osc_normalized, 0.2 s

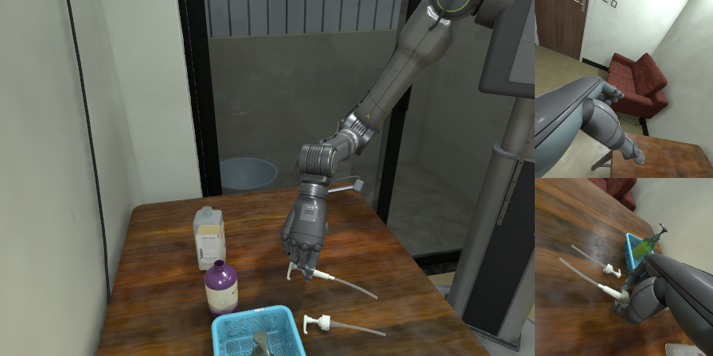R 495 -389 73, 3 -4 -100, 95 32 1, 14, tips 18 34 147, 18 77 148, 8 53 75, -12 49 68, -26 49 61. L 645 322 328, 71 -47 -52, -51 -85 8, 114, tips 18 13 147, 25 -124 148, 5 -124 149, -15 -125 145, -33 -123 122. Camera 1051 -113 647, -72 -50 -48, -56 83 -2

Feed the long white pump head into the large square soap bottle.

[0.063, -0.186, 0.139, -0.193, -0.117, 0.003, 0.99, 0.000, 0.000, 0.000, 0.000, 0.000, 0.000, 0.000, 0.000, 0.000, 0.000, 0.000, 0.000, 0.000, 0.000, 0.000, 0.000, 0.000, 0.000, 0.000, 0.000, 0.000, -1.00, 0.000, 0.000, 0.000, 0.000, 0.000, 0.000, 0.000, 0.000, 0.000, 0.000, 0.000, 0.000, 0.000, 0.000, 0.000]
